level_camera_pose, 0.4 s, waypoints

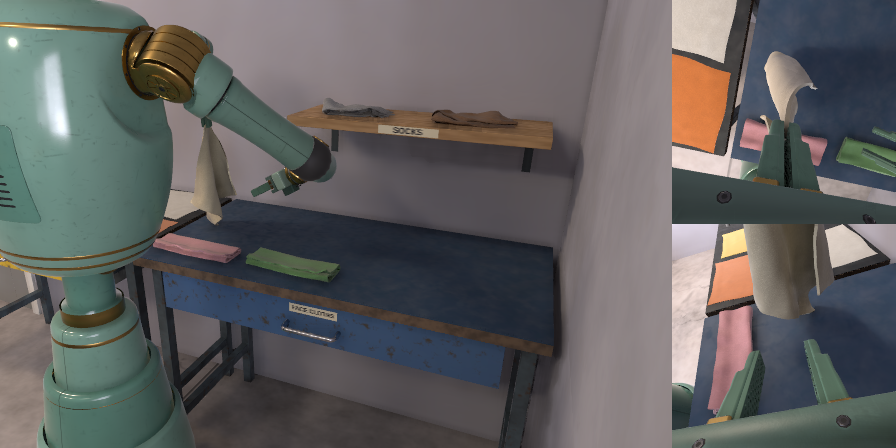R -205 439 1380, -78 50 38, 44 0 90, 39. L -372 271 1488, 4 99 14, 94 2 -35, 3. Base. Camera 1390, 1 36 93, 100 -2 0
R449610595422550538544500590039 L407568622504599514594502465003 B500500500

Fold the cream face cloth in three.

R449610595423550539544499590039 L407568622503599513596500472004
